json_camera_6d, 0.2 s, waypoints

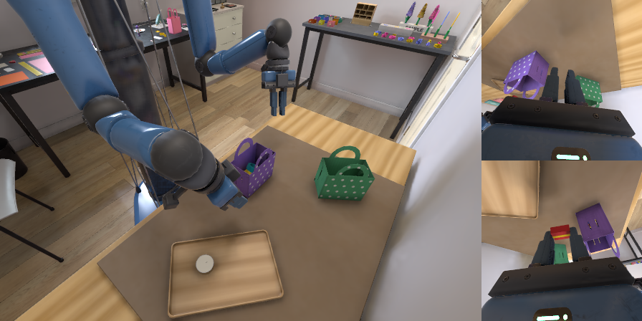R -11 82 525, 37 40 84, -56 -62 55, 31. L 120 -157 731, 5 94 35, 99 -10 13, 16. Base. Camera 552, 2 -72 -69
{"right": {"position": [-0.011, 0.082, 0.525], "rotation": [-0.742, 0.671, 0.008, -0.557, -0.623, 0.549], "gripper": 0.031}, "left": {"position": [0.120, -0.157, 0.731], "rotation": [-0.158, -0.336, 0.929, 0.986, -0.101, 0.132], "gripper": 0.016}, "base": [0.000, 0.000, 0.000]}

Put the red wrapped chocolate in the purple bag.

{"right": {"position": [0.002, 0.036, 0.538], "rotation": [-0.887, 0.410, 0.213, -0.178, -0.728, 0.662], "gripper": 0.029}, "left": {"position": [0.120, -0.158, 0.731], "rotation": [-0.158, -0.335, 0.929, 0.986, -0.101, 0.132], "gripper": 0.016}, "base": [0.000, 0.000, 0.000]}
